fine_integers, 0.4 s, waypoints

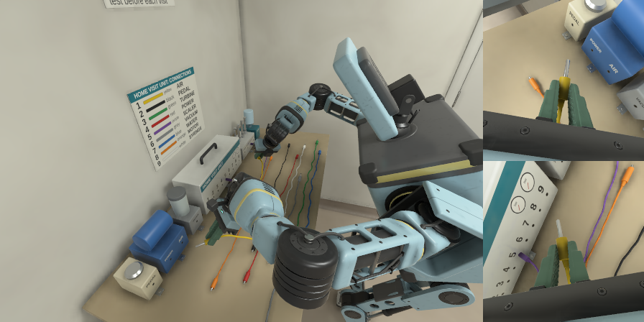R 591 -151 145, 52 -27 -81, -74 -62 -27, 14. L 590 340 146, 46 46 -76, 71 -71 -1, 14. Base. Camera 290 695 729, 35 -75 -56, -93 -37 -9
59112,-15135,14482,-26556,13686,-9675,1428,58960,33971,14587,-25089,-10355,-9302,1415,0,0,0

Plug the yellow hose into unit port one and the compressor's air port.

62816,-315,13594,-25723,7798,-9397,32,62606,33337,13564,-26749,-7400,-9892,32,-13,3,0
